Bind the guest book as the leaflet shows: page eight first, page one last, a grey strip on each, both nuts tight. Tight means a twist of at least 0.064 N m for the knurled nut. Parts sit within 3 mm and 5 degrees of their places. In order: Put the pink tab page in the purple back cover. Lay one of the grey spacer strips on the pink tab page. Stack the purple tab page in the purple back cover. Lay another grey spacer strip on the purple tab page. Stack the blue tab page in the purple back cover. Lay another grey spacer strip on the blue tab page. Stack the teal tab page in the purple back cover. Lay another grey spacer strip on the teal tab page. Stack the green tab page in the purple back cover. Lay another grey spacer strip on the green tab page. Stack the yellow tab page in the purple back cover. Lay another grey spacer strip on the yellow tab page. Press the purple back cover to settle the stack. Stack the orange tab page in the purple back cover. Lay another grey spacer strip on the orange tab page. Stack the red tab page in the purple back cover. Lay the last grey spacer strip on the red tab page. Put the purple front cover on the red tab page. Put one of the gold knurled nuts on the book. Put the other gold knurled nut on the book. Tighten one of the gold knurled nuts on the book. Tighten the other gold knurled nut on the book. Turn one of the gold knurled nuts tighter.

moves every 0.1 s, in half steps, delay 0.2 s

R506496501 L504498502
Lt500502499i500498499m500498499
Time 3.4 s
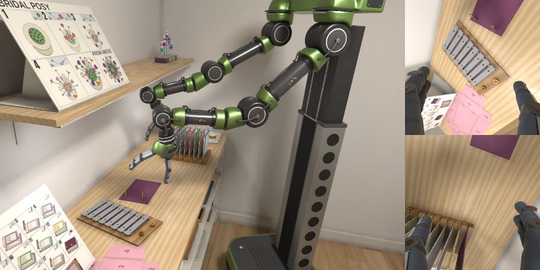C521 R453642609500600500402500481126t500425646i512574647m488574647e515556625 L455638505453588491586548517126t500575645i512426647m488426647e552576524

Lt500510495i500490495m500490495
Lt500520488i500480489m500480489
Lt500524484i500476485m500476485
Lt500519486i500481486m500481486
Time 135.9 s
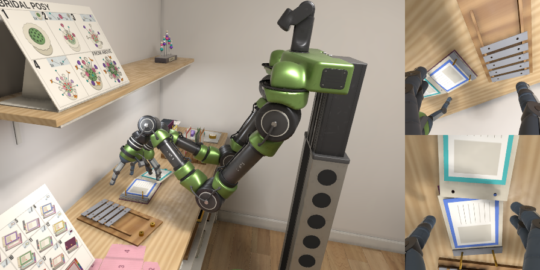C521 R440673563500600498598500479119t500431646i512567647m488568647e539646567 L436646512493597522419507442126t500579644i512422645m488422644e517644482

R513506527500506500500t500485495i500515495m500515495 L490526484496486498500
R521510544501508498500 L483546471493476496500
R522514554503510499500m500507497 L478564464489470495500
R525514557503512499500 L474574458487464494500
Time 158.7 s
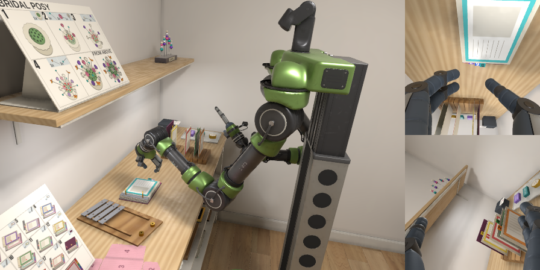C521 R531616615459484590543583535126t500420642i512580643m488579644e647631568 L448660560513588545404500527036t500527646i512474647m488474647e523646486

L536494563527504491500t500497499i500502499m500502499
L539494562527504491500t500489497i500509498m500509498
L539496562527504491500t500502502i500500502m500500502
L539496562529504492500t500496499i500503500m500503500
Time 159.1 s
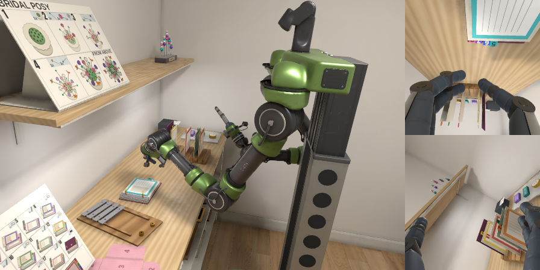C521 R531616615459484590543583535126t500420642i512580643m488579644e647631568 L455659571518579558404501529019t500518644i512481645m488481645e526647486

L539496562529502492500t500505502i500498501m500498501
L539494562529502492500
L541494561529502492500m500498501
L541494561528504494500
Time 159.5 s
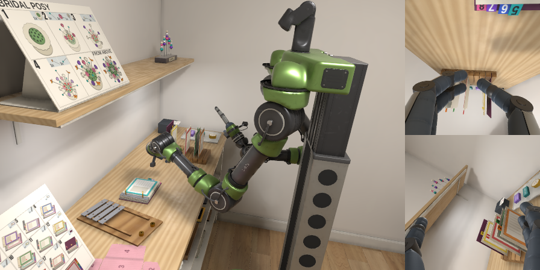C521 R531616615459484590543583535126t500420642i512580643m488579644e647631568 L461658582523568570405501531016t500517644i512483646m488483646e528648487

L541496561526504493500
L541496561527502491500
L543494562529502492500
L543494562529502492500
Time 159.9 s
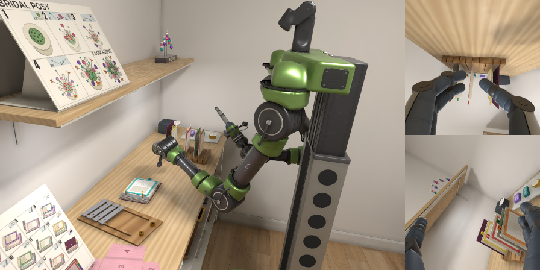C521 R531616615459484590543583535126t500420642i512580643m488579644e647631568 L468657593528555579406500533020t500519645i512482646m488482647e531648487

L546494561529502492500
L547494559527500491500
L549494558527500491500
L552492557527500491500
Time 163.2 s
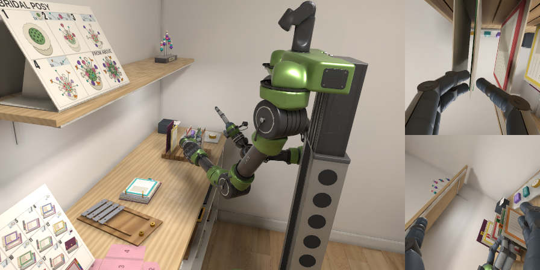C521 R531616615459484590543583535126t500420642i512580643m488579644e647631568 L497651637531509595405497531010t500514646i512487646m488487647e538644503

hold
hold
Lt500495500i500504500m500504500
Li500505500m500506500
Lt500495500m500506499
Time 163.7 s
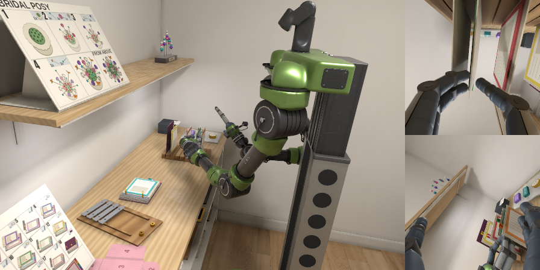C521 R531616615459484590543584535126t500420642i512580643m488579644e647631568 L498651637531509595405497531010t500514646i512487646m488486647e538644503

Lt500495500i500505500m500507499
Lt500498500i500505500
L499492497t500491495i500507497m500507497
L499484497500498500500t500481489i500514493m500513493
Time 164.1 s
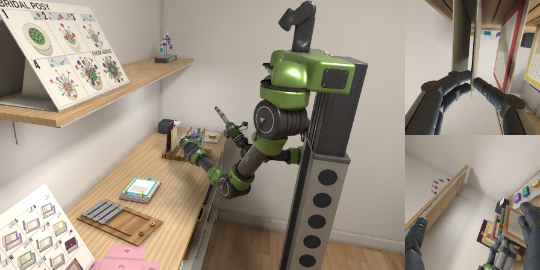C521 R531616615459484590543584535126t500420642i512580643m488579644e647631568 L498651637531509595405497531000t500509646i512491647m488491647e538644503

L497470492t500475484i500519489m500518490
L495460482
L491450460i500519490m500518491
L487446436t500477486m500516492
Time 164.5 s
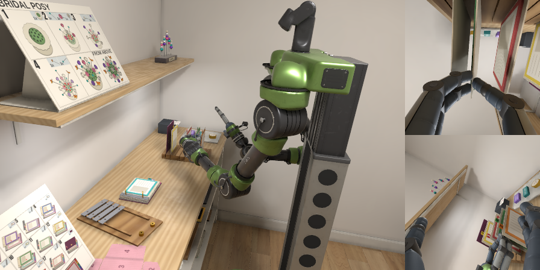C521 R531616615459484590543584535126t500420642i512580643m488579644e647631568 L497649637531509595405498531000t500507645i512493646m488494646e538645502

L481448412
L476454395
L476458387
L476460386
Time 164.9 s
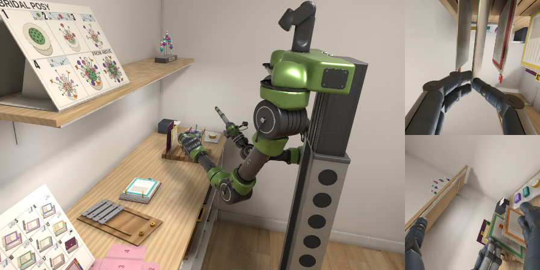C521 R531616615459484590543584535126t500420642i512580643m488579644e647631568 L495641628530509595405498530000t500506644i512493646m488494646e539648496

L480454396498506504500
L482450411493512505500
L487444436486522511500
L493442456479528514500
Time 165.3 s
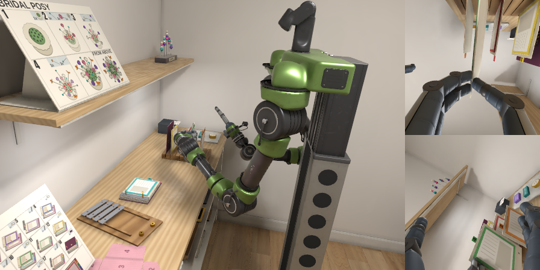C521 R531616615459484590543583535126t500420642i512580643m488579644e647631568 L491634609530510595405497531000t500506644i512493646m488494646e542652485

L496440476476534517500
L499440488474536516500
L501440498473536518500
L505440507473534518500
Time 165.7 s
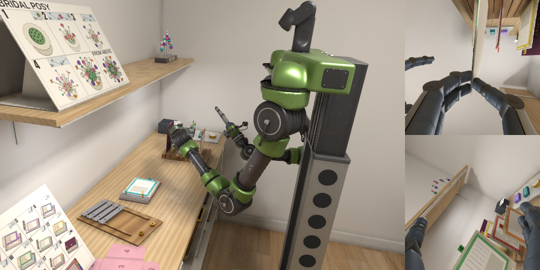C521 R531616615459484590543583535126t500420642i512580643m488579644e647631568 L489625600542522588410495544000t500506644i512493646m488494646e536650487

L507440513473534518500
L507440517473534518500
L508440520473534518500
L510440521472534520500
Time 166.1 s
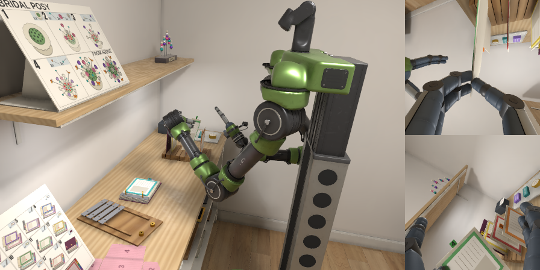C521 R531616615459484590543583535126t500420642i512580643m488579644e647631568 L490616601556540573422494562000t500506644i512493646m488494646e524642498

L510438521472532520500
R498498495 L511438519472532520500
R475500483502498496500 L511438519472532520500
R446500469502494492500 L513438518472532520500
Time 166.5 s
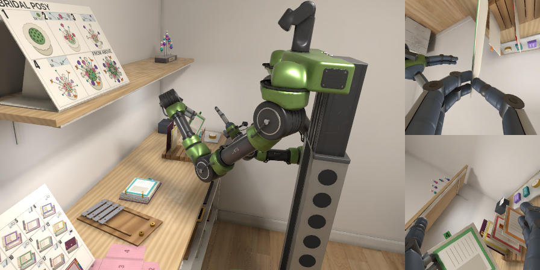C521 R531616615459484590543583535126t500420642i512580643m488579644e647631568 L491607604563556553436498577000t500506644i512493646m488494646e514628511

R416502454503490486500 L512436517472530520500t500477487i500520489m500518491
R399500443502488483500 L513438515473528518500
R393492433502488483500 L511446510478524518500
R395484432499488484500 L513456504482520513500
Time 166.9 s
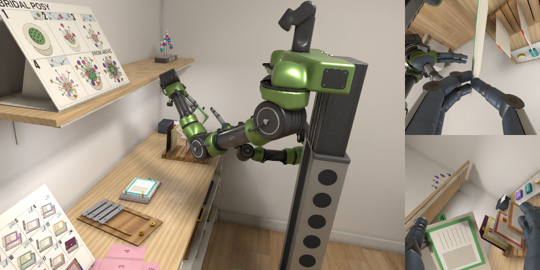C521 R523616611456485589545582536126t500420642i512580643m488579644e642635575 L493597607564571531452505587000t500506644i512493646m488494646e508612524

R410478439497490487500 L509474500489512508500
R430476452496490489500 L505486498
R459482471 L504496497499502502500
hold
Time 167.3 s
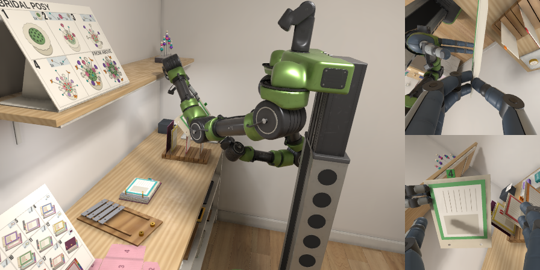C521 R505615601450489586550577539126t500420642i512580643m488579644e625645582 L494590609560578514462512592000t500506644i512493646m488494646e507599531

R498496495 L504498497
hold
hold
R488496510493506501500
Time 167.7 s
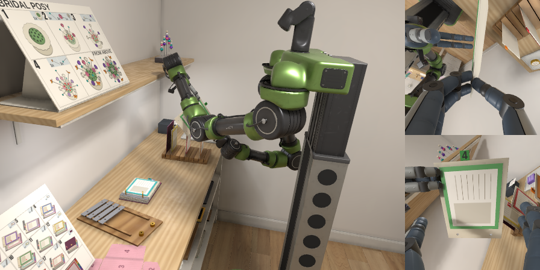C521 R500613598447492584551576540126t500420642i512580643m488579644e620648581 L495589609560579513463513592000t500506644i512493646m488494646e508598532

R477494524487510503500
R469494536486512502500
R471496541
R475496541
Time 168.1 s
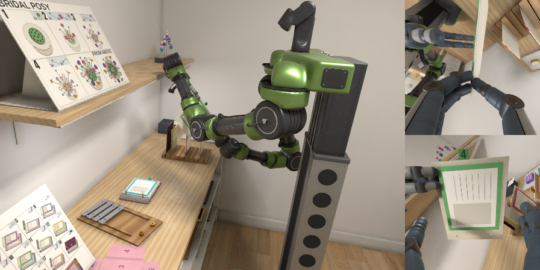C521 R498612599449494586552578536126t500420642i512580643m488579644e617649580 L495589609560579513463513592000t500506644i512493646m488494646e507598532

R480496539
R488496528
R494498513
hold
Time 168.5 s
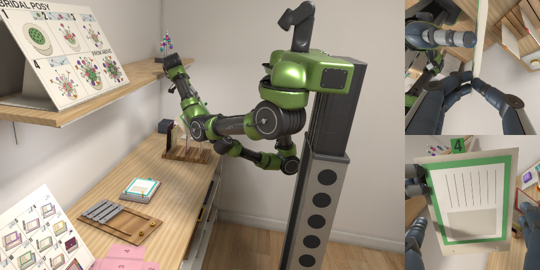C521 R493612607452497588553579531126t500420642i512580643m488579644e612652574 L495589609560579513463513592000t500506644i512493646m488494646e508598532

hold
hold
hold
hold
hold
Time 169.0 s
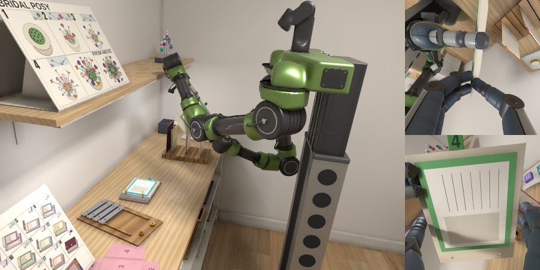C521 R492612609452497588553579531126t500420642i512580643m488579644e611652573 L495589609560579513463513592000t500506644i512493646m488494646e508598532

R503498495
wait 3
Rt500503502i500495503m500495503
Rt500511503i500488503m500488503
Rt500511503m500491502
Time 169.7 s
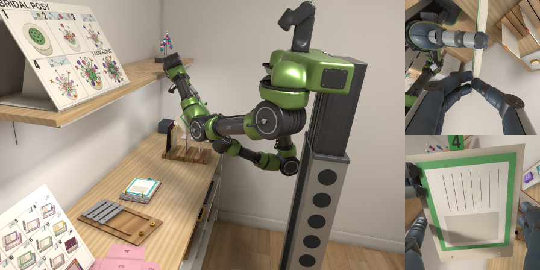C521 R492612608452497588553579531126t500420642i512580644m488579644e611652573 L495589609560579513463513592000t500506644i512493646m488494646e508598532

Ri500496501m500495501
Rt500504502i500498501
Rt500508504i500495503m500494503
Rt500509504i500492503m500492503
Rm500493503
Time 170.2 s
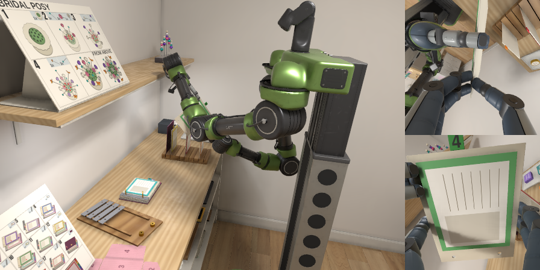C521 R492612608452497588553579531126t500426644i512573646m488573646e611652573 L495589609560579513463513592000t500506644i512493646m488494646e508598532

Ri500493502
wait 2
R501496498 L500496496t500488495i500511495m500510496
R499494497 L496490494t500500499i500501500m500501500
L484472488t500501500i500498500m500499500
L474456480t500502500i500497500m500497500
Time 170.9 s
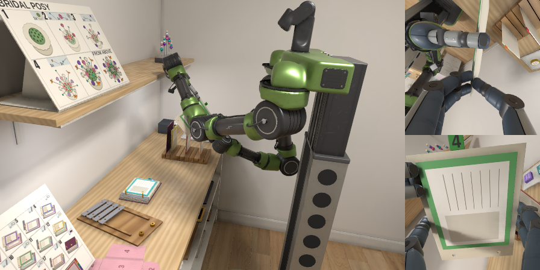C521 R492612608452497588553579532126t500426645i512572646m488572647e611652573 L495589609560579513463513592000t500507645i512493646m488493646e507598532

L476458481t500503499i500496499m500496499
Lt500508500i500492500m500492500
Lt500516500i500484500m500484500
Lt500523501i500477501m500478501
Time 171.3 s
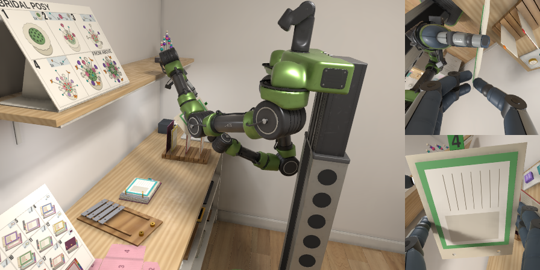C521 R492612608452497588553579531126t500427645i512572646m488572647e611652573 L491583606560579513463512592003t500510645i512490646m488490646e505594532

Lt500527501i500473501m500473501
Lt500528500i500472500m500472500
Lt500528500i500472500m500471500
Lt500527499i500472499m500472499
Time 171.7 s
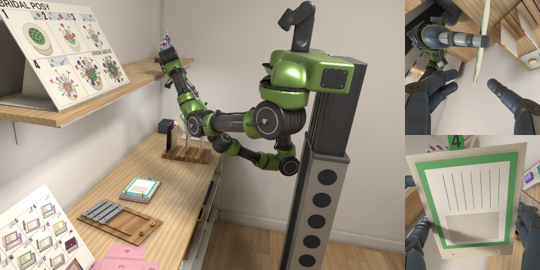C521 R492612608452497588553579531126t500427645i512572646m488572647e611652573 L491583606560579513463513592054t500537646i512465647m488465647e504594532

Lt500527498i500476499m500473498
Lt500521497i500481498m500480497
Li500487498m500488498
Lt500505499i500493498m500495498
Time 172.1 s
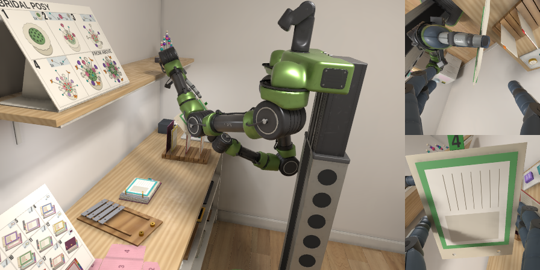C521 R492612608452497588553579531126t500427645i512572646m488572647e611652573 L491583606560579513463513592122t500571645i512432647m488431647e504594532

Lm500498499
R500500496 L499498493500498500500
R488514488491498496500 L487496473501490503500
R474534476480498490500 L469494446502478505500
R458554463470496485500 L452498421502466510500
